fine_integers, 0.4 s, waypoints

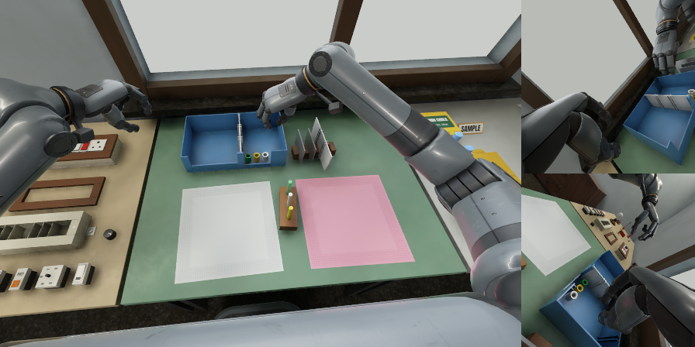R 607 -91 899, 24 8 -97, -8 100 7, 13, tips 16 32 124, 25 62 125, 6 61 125, -13 40 67. L 563 237 983, 29 -16 -94, -83 44 -33, 30, tips 17 -23 124, 26 -70 125, 6 -70 124, -13 -41 67. Base. Camera 121 -8 1363, 56 -5 -83, -9 -100 0
60664,-9079,89868,-972,28919,1078,1275,1620,3240,12388,2483,6182,12503,560,6148,12485,-1313,4047,6665,56338,23666,98271,-15152,25187,-4373,3003,1705,-2336,12363,2560,-6980,12466,560,-6998,12441,-1312,-4051,6713,0,0,0

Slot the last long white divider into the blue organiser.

58210,-23449,88670,-1549,29840,1679,1333,1630,3165,12390,2484,6210,12498,560,6153,12482,-1317,4046,6676,56359,23738,98234,-15160,25183,-4367,2934,1709,-2372,12418,2551,-6980,12454,560,-7014,12433,-1314,-4051,6724,3,0,3
